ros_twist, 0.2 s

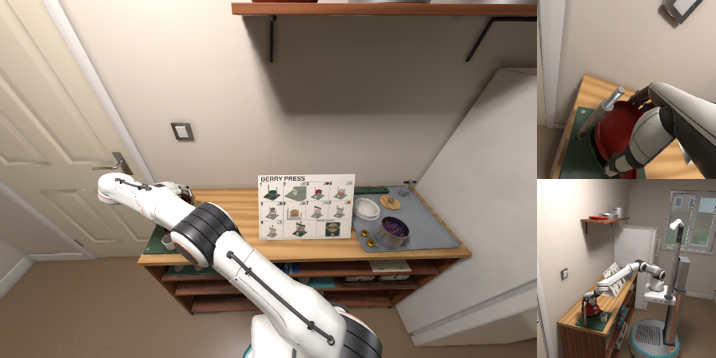R 617 538 114, 1 -1 -100, 88 -48 1, 136, tips 22 -13 175, 30 151 175, 6 152 176, -18 146 174, -39 145 147. Base. Camera 26 152 774, 75 -7 -65, -9 -100 0

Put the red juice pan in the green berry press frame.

twist: {linear: {x: -0.003, y: -0.006, z: 0.000}, angular: {x: 0.00, y: 0.00, z: 0.00}}
gripper: {position: 0.128}
thumb: {thumb_x: 0.000, thumb_y: 0.000, thumb_z: 0.000}
index: {index_x: 0.000, index_y: 0.000, index_z: 0.000}
middle: {middle_x: 0.000, middle_y: 0.000, middle_z: 0.000}
ring: {ring_x: 0.000, ring_y: 0.000, ring_z: 0.000}
little: {little_x: 0.000, little_y: 0.000, little_z: 0.000}
cmd_vel: {linear: {x: 0.000, y: 0.000}, angular: {z: 0.00}}
